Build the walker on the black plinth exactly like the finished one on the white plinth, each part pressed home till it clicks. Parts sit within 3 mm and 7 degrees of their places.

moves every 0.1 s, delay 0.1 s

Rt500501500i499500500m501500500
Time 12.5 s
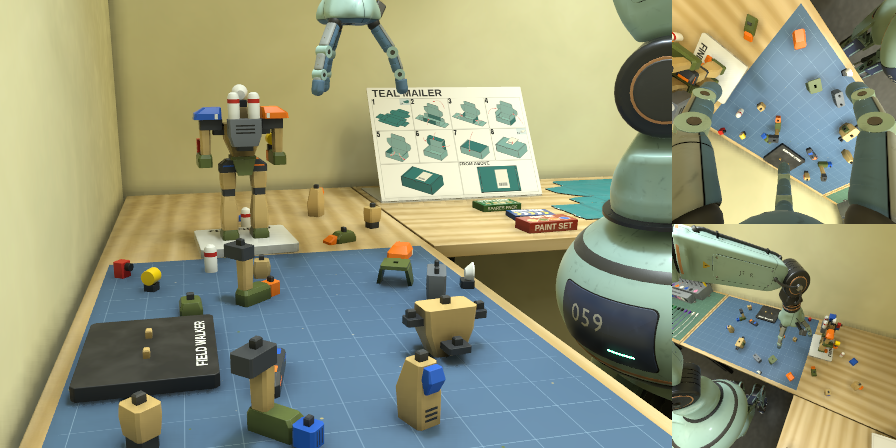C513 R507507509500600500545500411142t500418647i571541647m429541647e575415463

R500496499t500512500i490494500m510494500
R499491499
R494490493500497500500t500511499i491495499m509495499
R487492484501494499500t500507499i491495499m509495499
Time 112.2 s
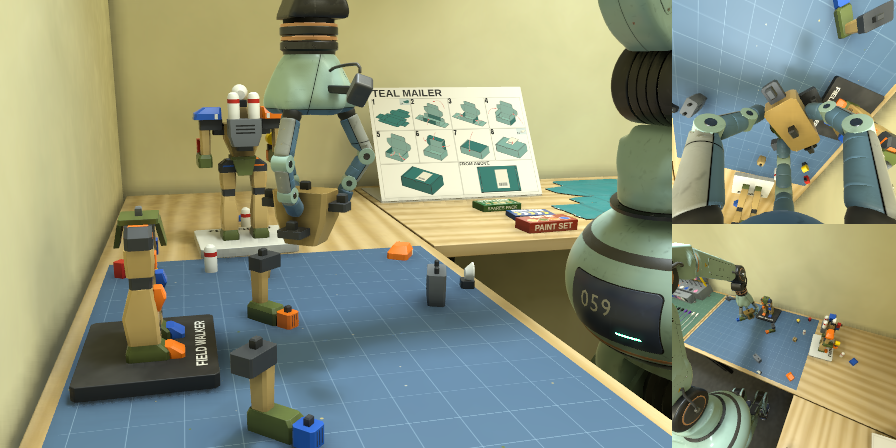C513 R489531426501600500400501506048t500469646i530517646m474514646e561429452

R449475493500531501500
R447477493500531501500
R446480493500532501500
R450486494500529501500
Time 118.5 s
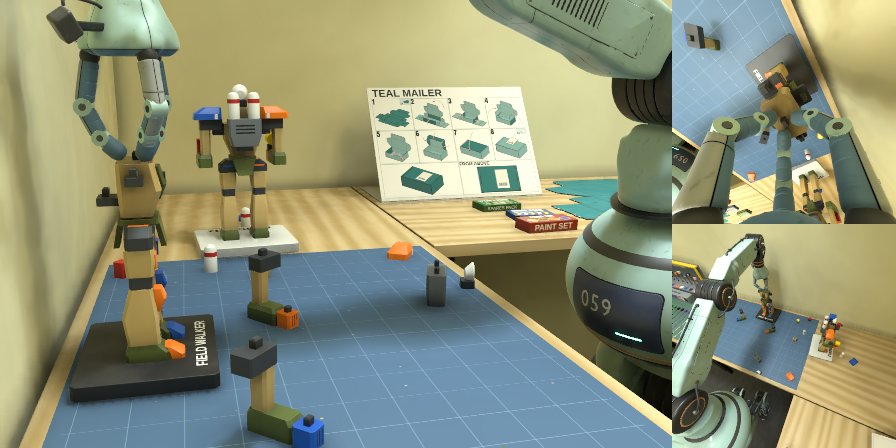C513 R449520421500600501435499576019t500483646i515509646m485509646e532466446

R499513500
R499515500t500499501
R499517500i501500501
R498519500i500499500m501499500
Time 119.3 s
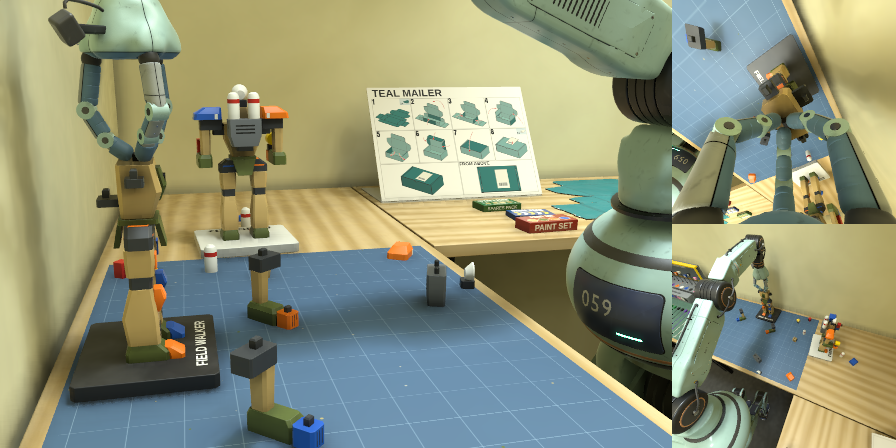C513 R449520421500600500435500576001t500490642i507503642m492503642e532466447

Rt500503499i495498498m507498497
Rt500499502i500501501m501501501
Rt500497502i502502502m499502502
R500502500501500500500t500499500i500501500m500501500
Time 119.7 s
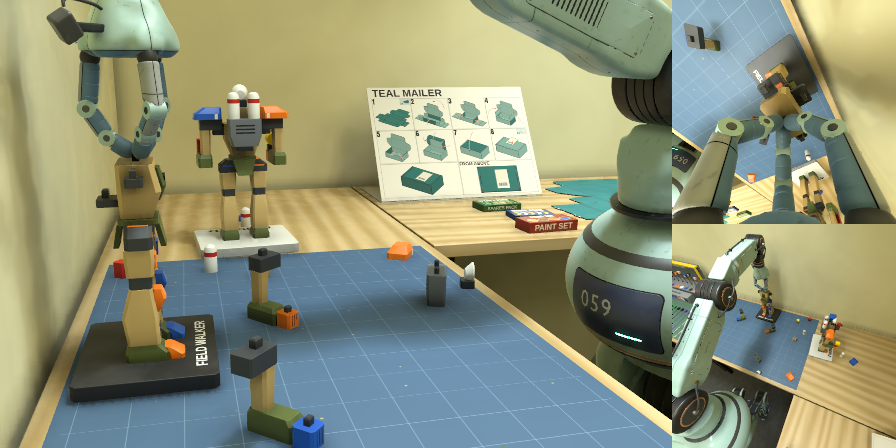C513 R449520421500600501435499576003t500490644i508505643m492504643e532466447

R500501500t500501499i499499499m501499499
R500498500t500499499i501500499m499500499
R500492500t500497500i503501500m497502500
R504484502500498500500t500488501i511506501m489507502
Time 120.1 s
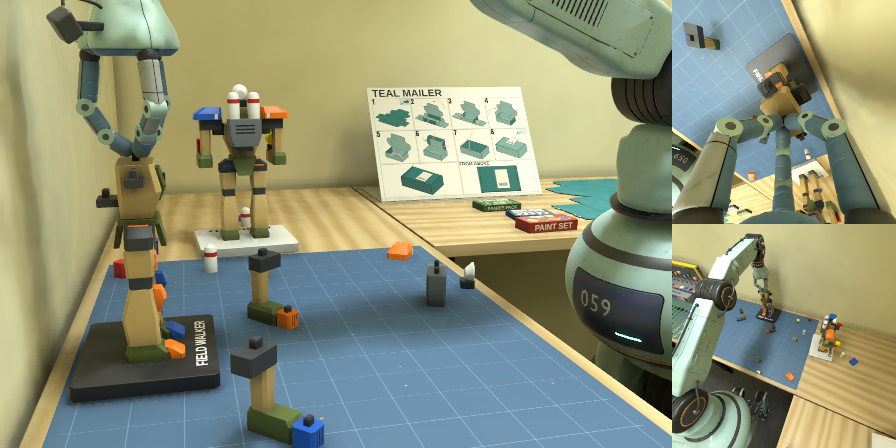C513 R449518421500600501435499576007t500487643i510505643m491504642e532466446

R510478505500495500500t500478503i520512503m479513504
R519478511500489500500t500479503i519512503m480512504
R529486516500483500500t500486502i514509502m486509502
R537494520500479500500t500493501i507505501m493505501
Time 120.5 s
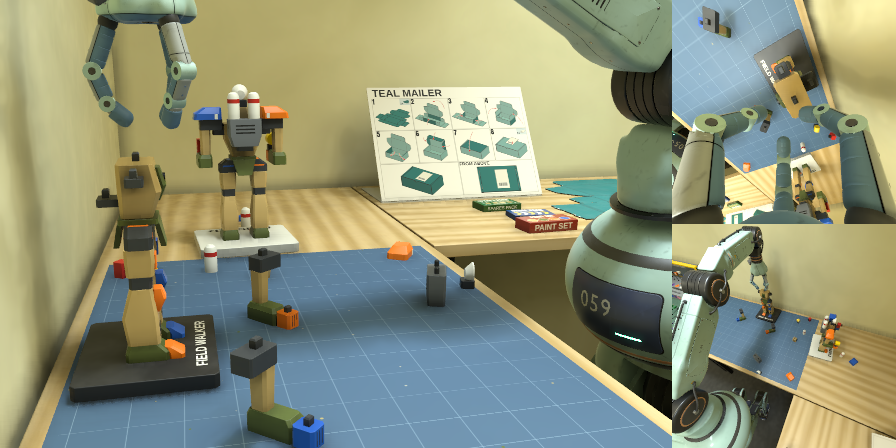C513 R459510426499600501421499561052t500465646i529517646m471517646e541449450

R543502524501475499500i504502501
R548510527501473499500m498501500
R549516527501473499500
R549519526501472498500
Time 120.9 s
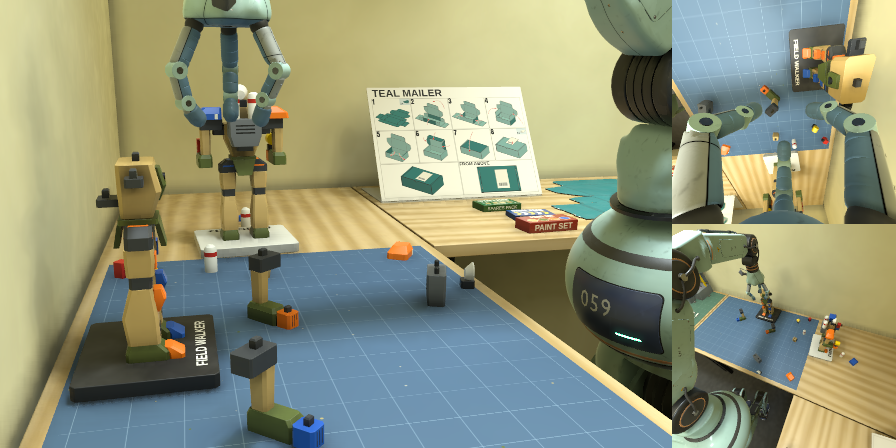C513 R478514436499600502405498530057t500463647i532518647m468518646e560429456

R548521526501473498500
R547523526501473499500
R546525525501474499500
R545526525501475498500
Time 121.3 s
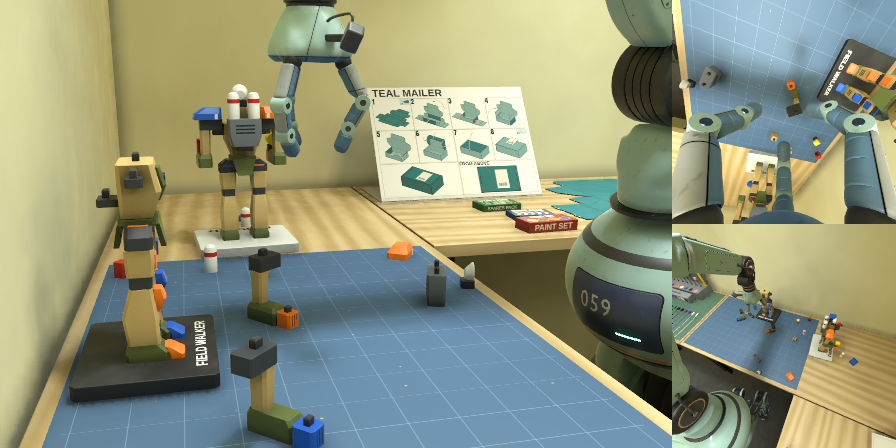C513 R501525449499600502401499485058t500463647i532518647m468518646e574419461

R544527524501475498500
R544528524501474498500
R544530524501475499500
R542532523501476499500
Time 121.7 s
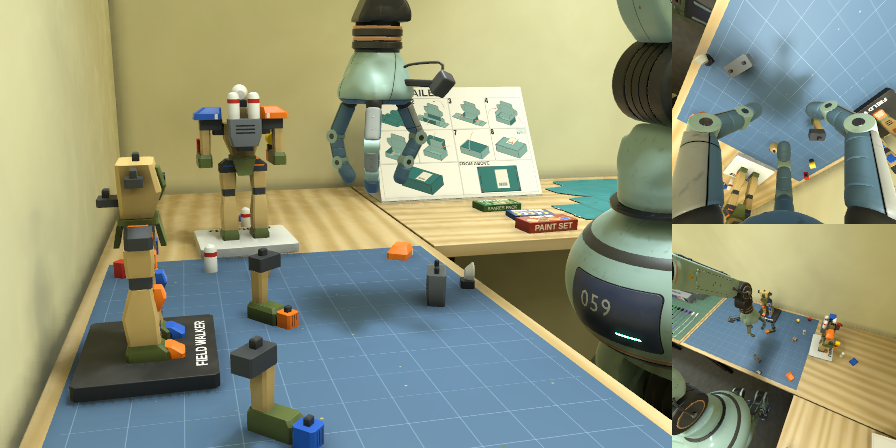C513 R521538459499600503414500448058t500463647i532518647m468518646e583415464

R540533522501477499500
R536533520501479499500
R530532517501482499500
R522528512501487499500
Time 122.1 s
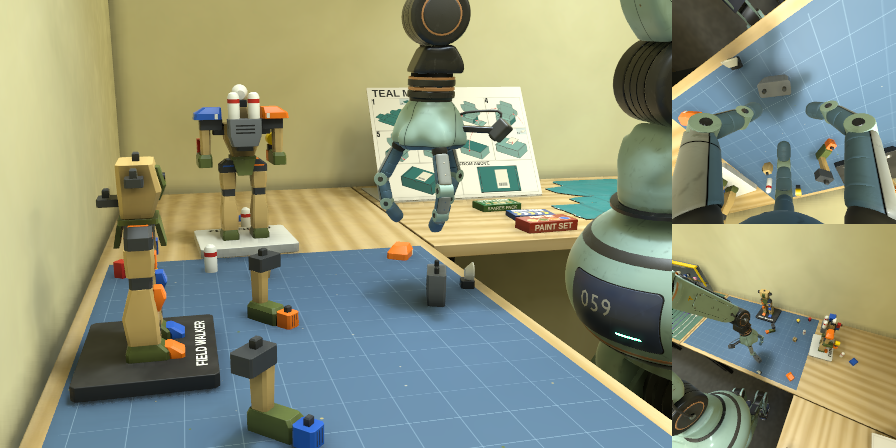C513 R535550466499600503432502427058t500463647i532518647m468518646e583415465

R512521507500493499500
R505513503500497499500
R502506501
hold
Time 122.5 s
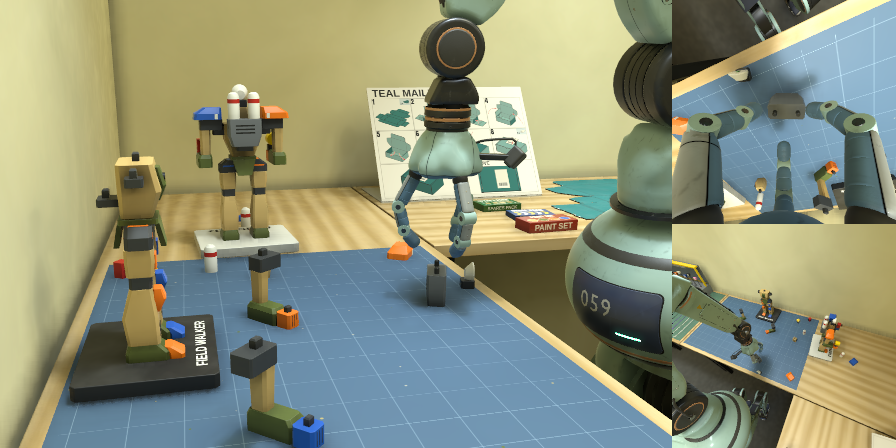C513 R538557468500600503437503422058t500463647i532518647m468518646e578417465

hold
R500505499
R500511498
R500516498
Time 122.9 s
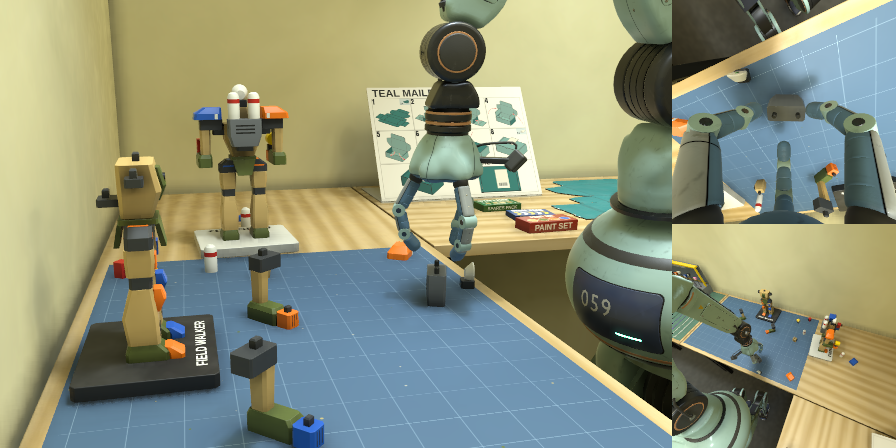C513 R538559468500600503437503423058t500463647i532518647m468518646e576418464

R500518499
R500516500500500499500
R500512500
R500507500
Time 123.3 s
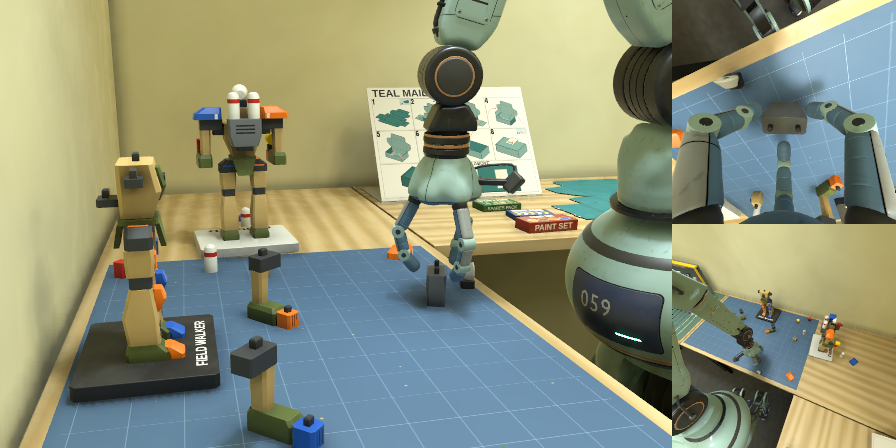C513 R538566468501600504437503422058t500463647i532518647m468518646e568422464

hold
hold
hold
Rt500505500i496498500m504498500
hold
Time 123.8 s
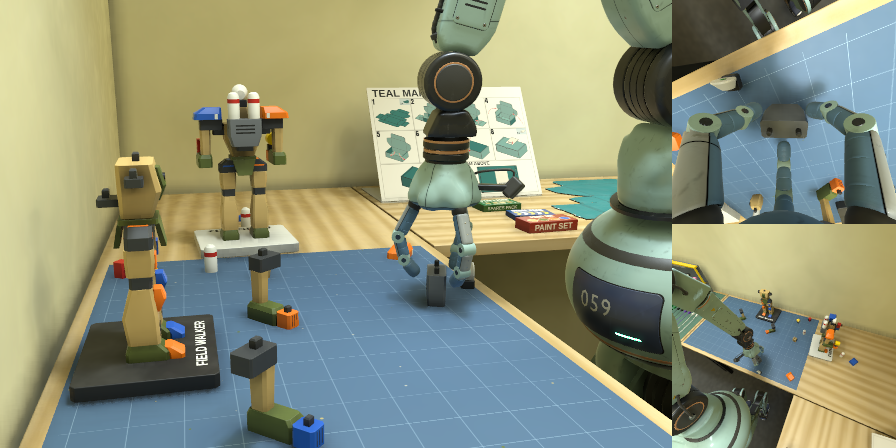C513 R538566468501600503437503423054t500465647i531517647m470517646e568422464

Rt500505500i496498500
Rt500505500i496498500m504498500
Rt500505500i496498500
Rt500505500i496498500m503498500
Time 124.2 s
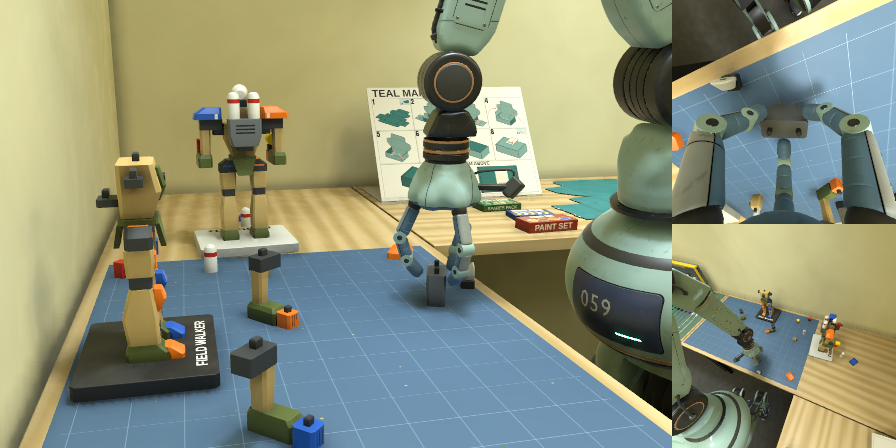C513 R538566468501600503437503423044t500471647i526515647m473515646e568422464

Rt500505500i496498500m503498500
Rt500505500i496498500m503498500
Rt500505500i496497500m503498500
Rt500505500i496497500m504498500
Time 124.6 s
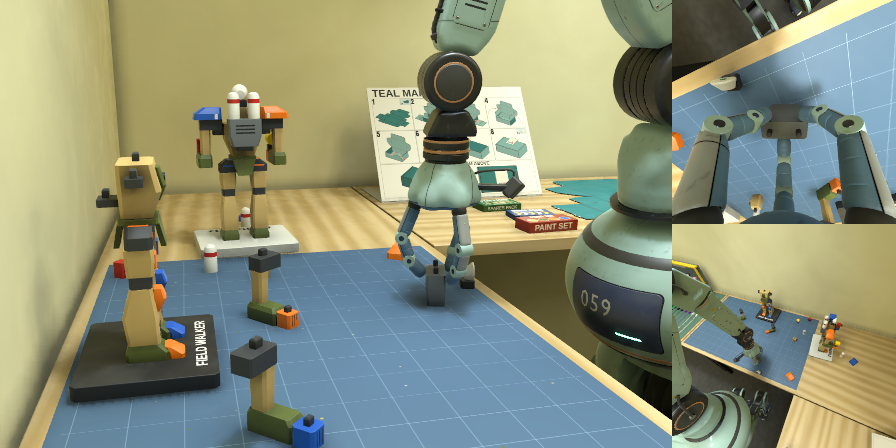C513 R538566468501600503437503423035t500477647i522513647m476514646e568422464

Rt500499500i496497500m499500500
Rt500499500i495498500
Ri495498500
Ri494498500
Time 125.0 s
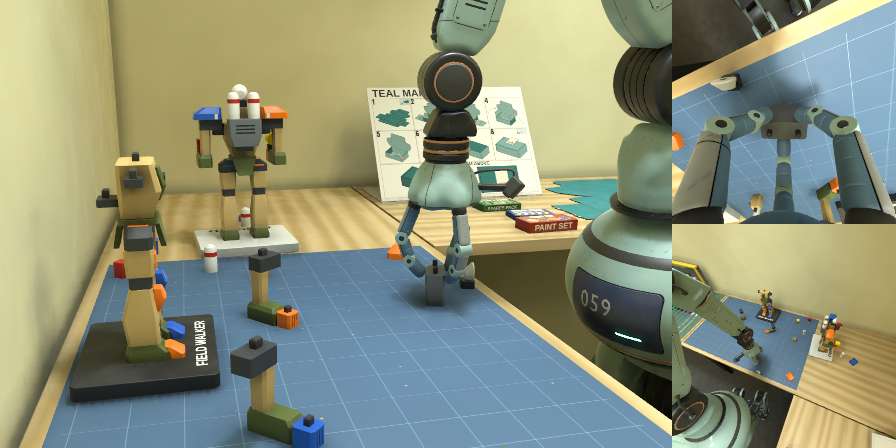C513 R538566468501600503437503422034t500476647i519510647m474514647e568422464

Ri494497500
Rt500504499i496498498m504499499
Rt500508497i491496495m510495497
Rt500511495i487493492m515493494
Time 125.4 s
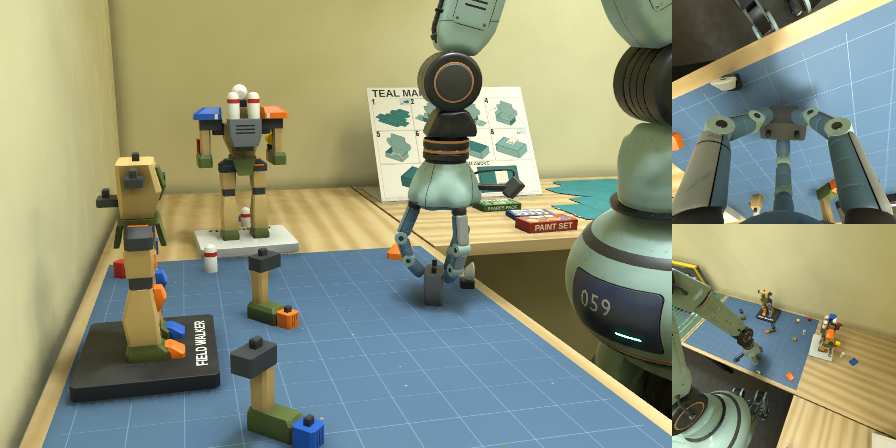C513 R538566468501600503437503423027t500481646i515507646m475513646e568422464

Rt500509496m515492494
Rt500507497i487495494m516492494
R500497500i489499496
R500491499
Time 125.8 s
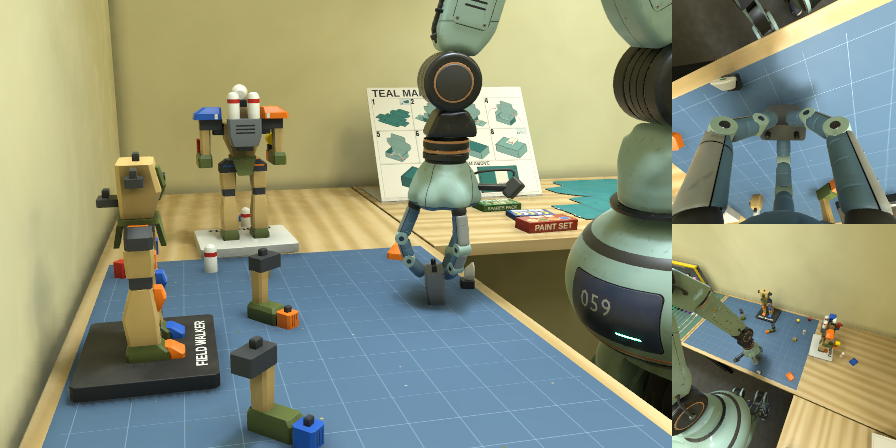C513 R538565468501600503437503423023t500483644i513504644m475514646e568422464

R496481496500499500500i490501496m515491494
R489471491500498500500i489501496
R480464485500497500500t500505498
R473460479500496500500i489501496
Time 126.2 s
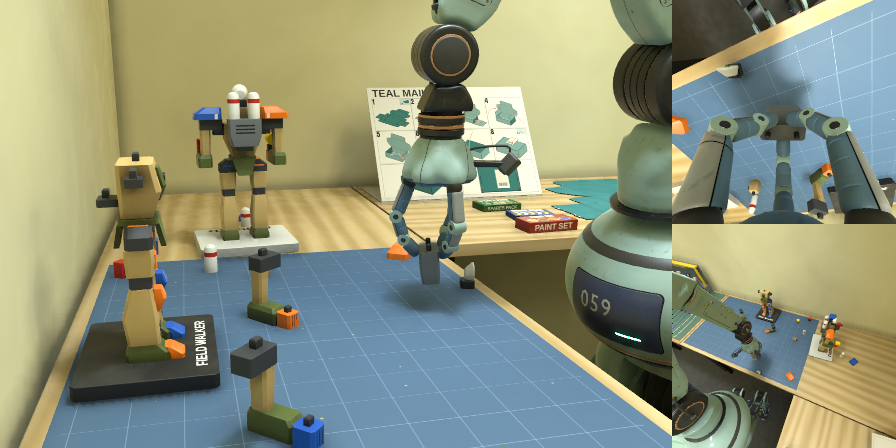C513 R533554464501600504439503421023t500483644i513504645m475513646e578417464

R469458475500495500500i489502496
R466458473500494500500
R465460472500494500500
R464462472499495500500
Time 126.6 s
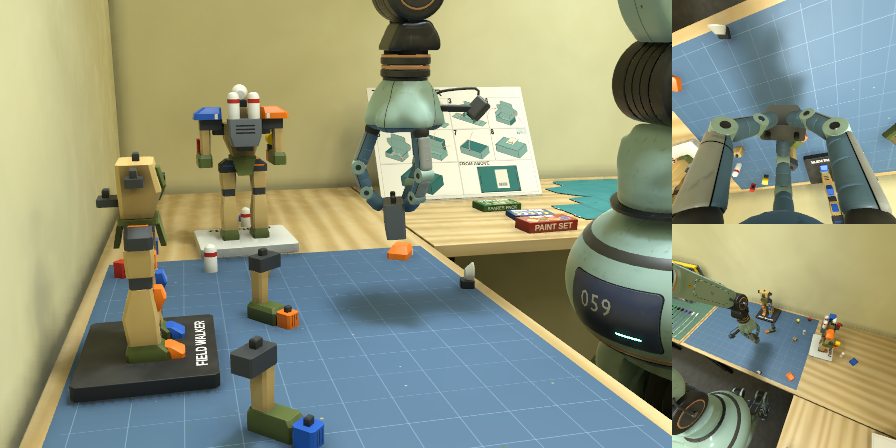C513 R518536452500600504446504416023t500484644i512505645m474513647e582416462

R465463471499495500500
R464464471500494500500t500506498i490497495m516492494
R463466471500494501500
R462466470499494501500
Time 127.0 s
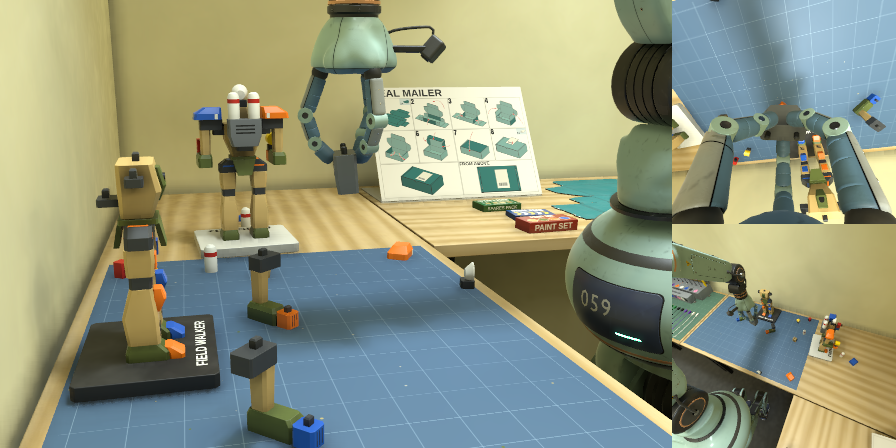C513 R502520440500600504453503412023t500484645i512504645m475514647e577418459

R462466470499494500500
R462468470500494500500
R460471469500494501500
R460473468500493501500
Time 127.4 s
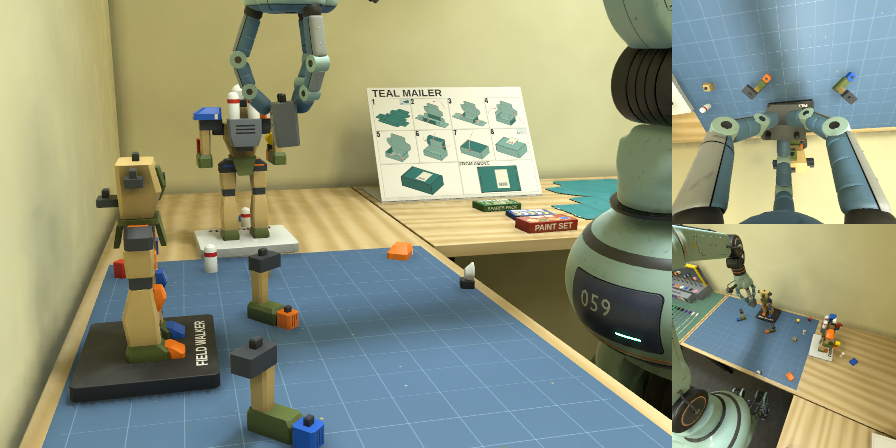C513 R482504425499600504463503407022t500484645i512504644m475514647e565426454

R463478471500494500500
R468487475499495500500
R476497482499496501500i489499495m515490494
R486505490i489500495
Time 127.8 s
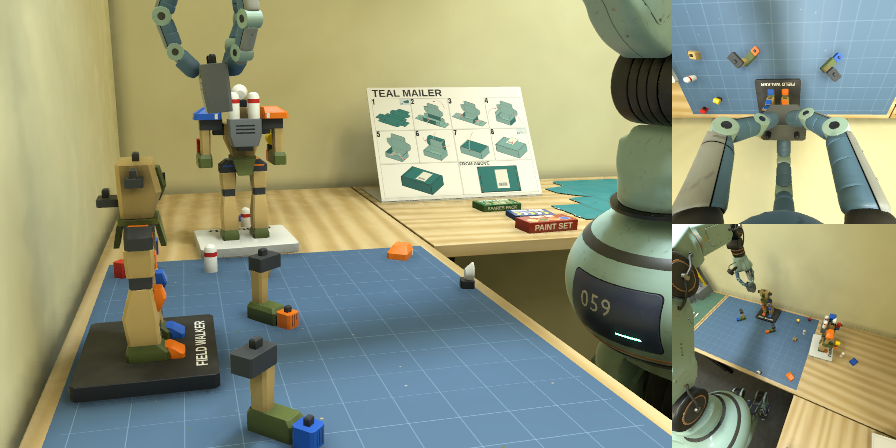C513 R471499416499600503469503405022t500484645i512504644m475514647e551438447

R494507496
hold
Ri490500496m515491494
R500500500
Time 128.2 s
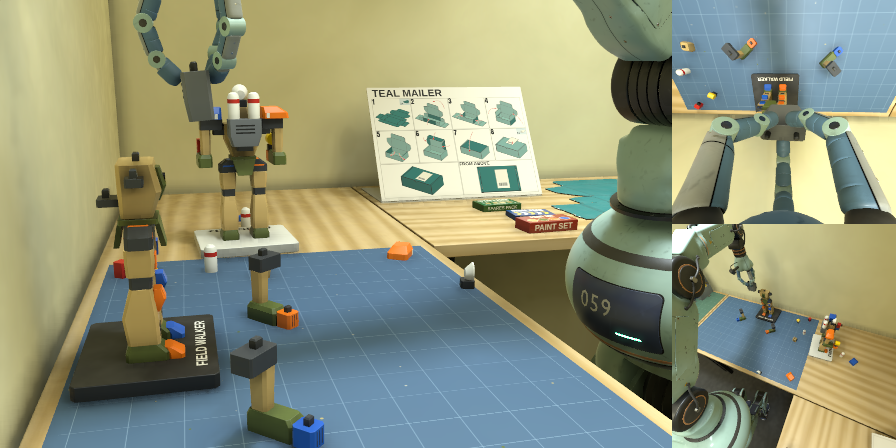C513 R469501415499600503469503405022t500484645i512504644m474513647e550440446

R500500500500499500500
hold
hold
B502498500
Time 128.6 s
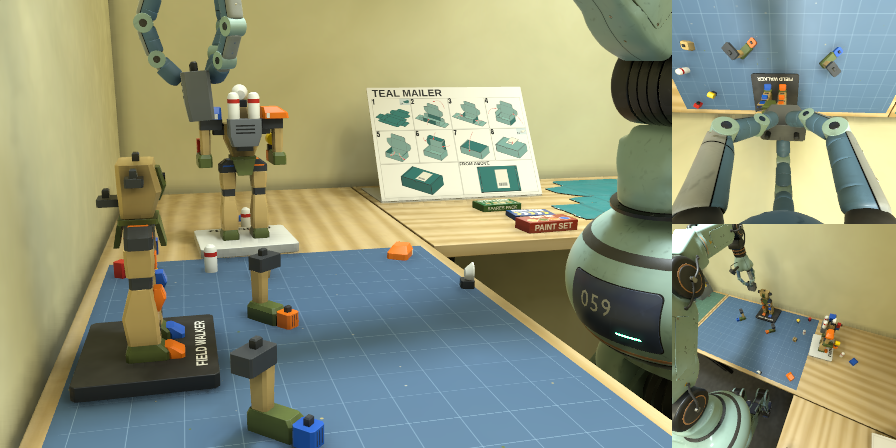C513 R469501415499600503470503405022t500484645i512504644m474513647e550440446

B508491500
B516483500
B522476500
B525473500
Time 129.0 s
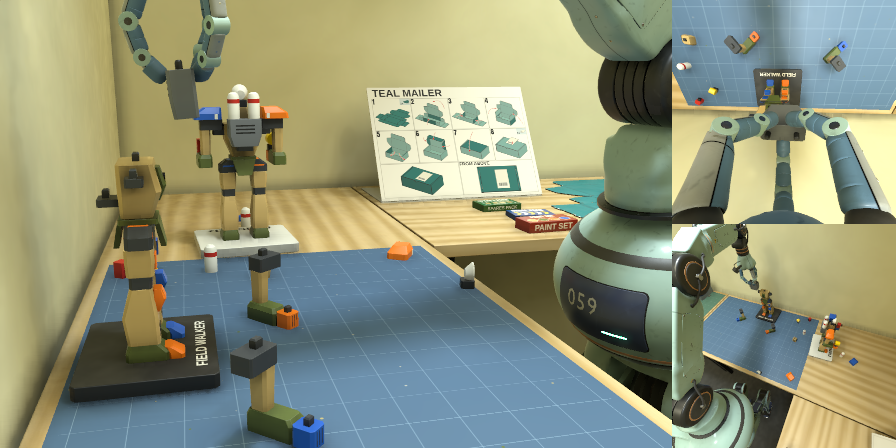C513 R461501418499600503470503405022t500484645i512504644m474513647e542440449

B524475500
B519480500
B512488500
Rt500506497i490501496m515490494
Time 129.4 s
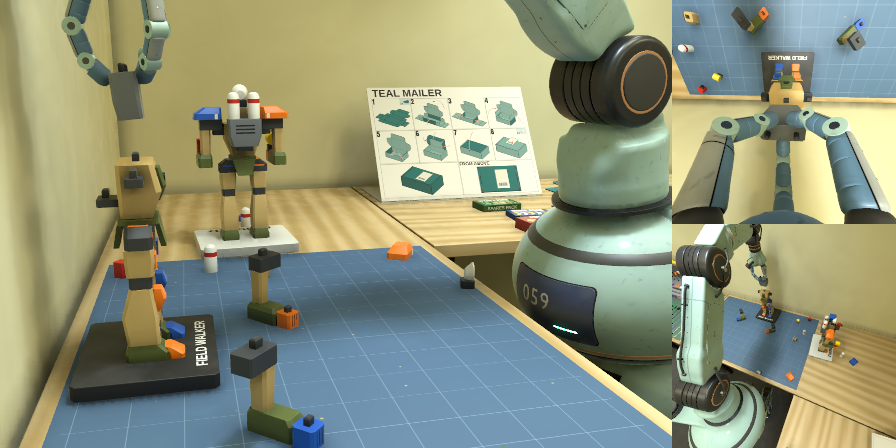C513 R448501422499600503470503405022t500484645i512504644m474513647e530440453

hold
hold
Rt500505497i491497495m516492493
hold
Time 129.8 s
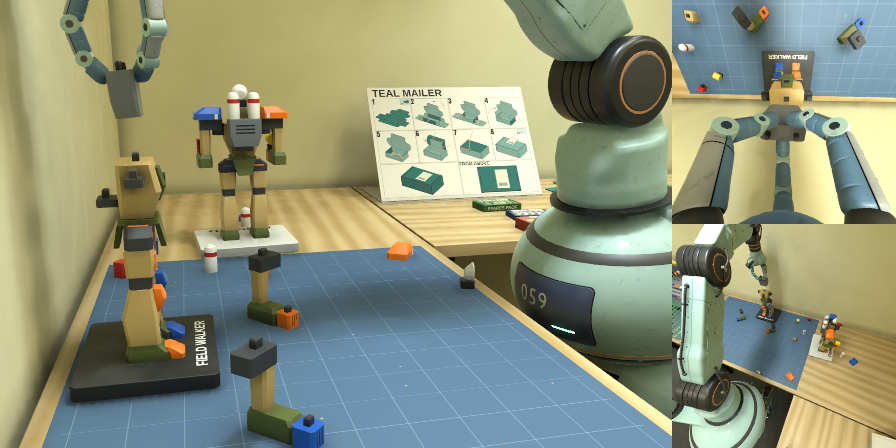C513 R449501422499600503470503405022t500484644i512504644m474513647e530440453

hold
hold
R500496500
R499493500
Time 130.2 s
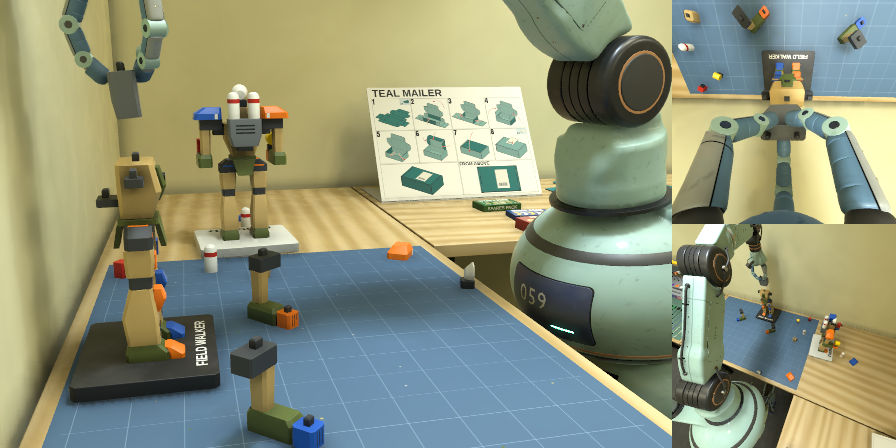C513 R449499422499600503470503405022t500484644i512503644m475514646e530440453

R496497499i490500496m514491494
R492504497
R487515495
R485526494
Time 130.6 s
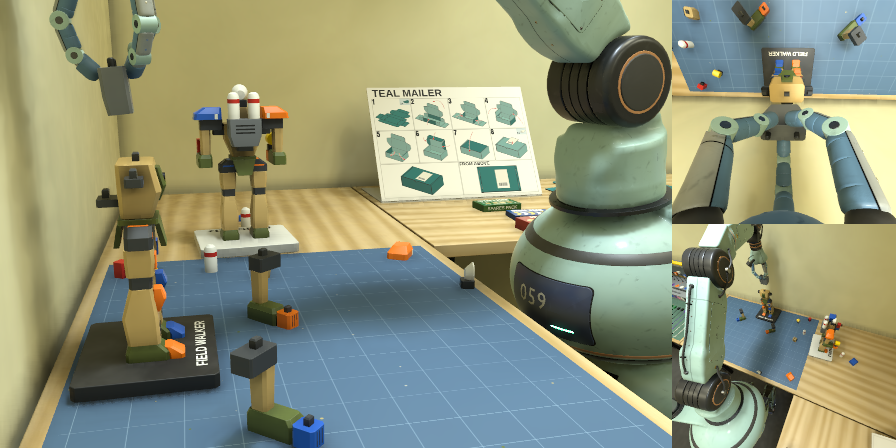C513 R445503420499600503470503405022t500484644i512503644m475514646e527444452

R488531495
R493529497500501500500
R498522499
R500515500
